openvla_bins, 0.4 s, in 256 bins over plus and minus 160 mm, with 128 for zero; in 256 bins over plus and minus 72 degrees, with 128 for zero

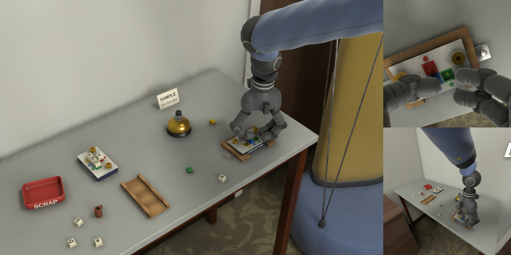R 186 29 1359, 0 77 64, 97 -14 17, 16, tips 0 -20 157, 15 19 160, -15 19 160. Camera 919, 0 -77 -64

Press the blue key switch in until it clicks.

130 135 135 128 128 128 30 128 127 129 128 128 128 128 128 128
